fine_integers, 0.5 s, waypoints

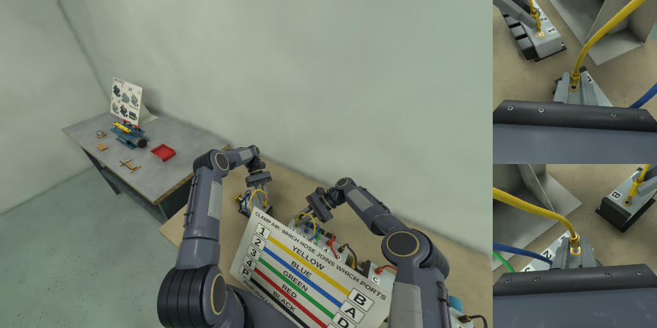R 507 115 100, -59 49 -65, 64 77 0, 16. L 506 284 102, -46 -66 -59, -82 57 0, 15. Base. Camera 43 50 795, 60 43 -68, 58 -81 0
50719,11534,9963,-7834,-21641,-3614,1555,50647,28377,10228,10492,-19979,5299,1521,0,0,0

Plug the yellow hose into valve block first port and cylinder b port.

50835,11372,7763,-7846,-21648,-3598,0,50647,28377,8028,10497,-19981,5295,0,30,12,6
